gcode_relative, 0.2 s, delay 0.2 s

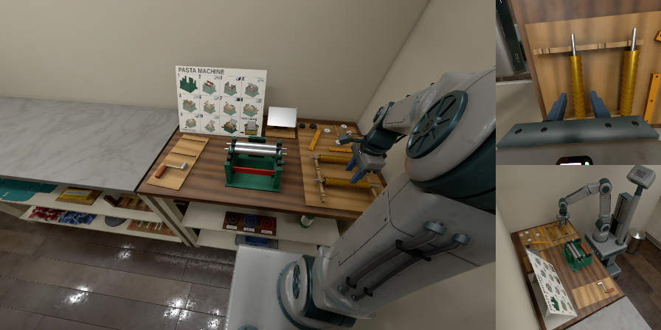R 404 -148 81, 1 0 -100, 100 2 1, 44. Base. Camera 1 161 538, 65 9 -75, 14 -99 0

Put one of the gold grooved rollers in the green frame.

G91 G1 X-0.3 Y-0.5 Z-0.5
